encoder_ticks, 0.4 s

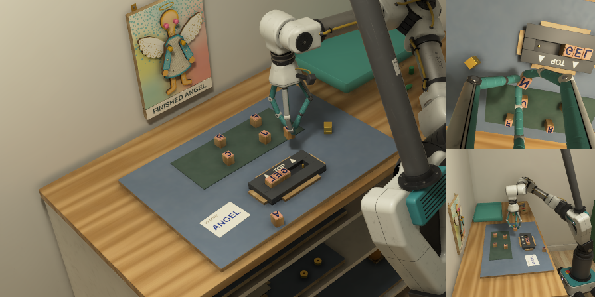R joints 146 44 -96 117 124 -97 13, 551 -145 98, -9 -1 -100, 49 87 -5, 15, tips 0 -7 195, 16 3 198, -18 5 198. Torso joints 101. Base. Camera -431 1084 1279, 56 -55 -62, -75 -66 -9
3713,2553,956,3383,3463,942,2194,15,0,-7,195,16,3,198,-18,5,198,101,0,0,2048

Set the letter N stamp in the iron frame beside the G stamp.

3704,2484,1010,3459,3511,995,2138,0,0,-5,195,-1,1,193,0,0,193,100,0,0,2048
